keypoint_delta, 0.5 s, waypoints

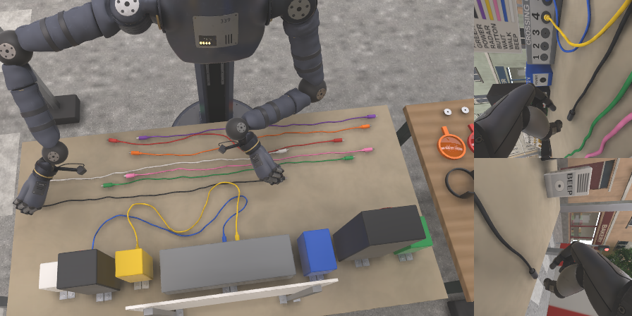R -647 1224 342, -73 68 -11, 8 -8 -99, 11, tips 15 28 124, 15 65 125, 6 43 74, -10 40 66, -22 39 59. L 168 1224 451, 73 68 1, -9 9 99, 11, tips 15 -29 124, 15 -65 126, 6 -43 74, -10 -40 66, -21 -39 59. Base. Camera 1274, 2 92 39, 100 -2 0

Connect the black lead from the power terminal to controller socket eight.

R497525515504501477508502487t500500499i500500500m500500500l500500499 L504529502500500505501500496t500501500i500500499m500500500l501500500 B500500500
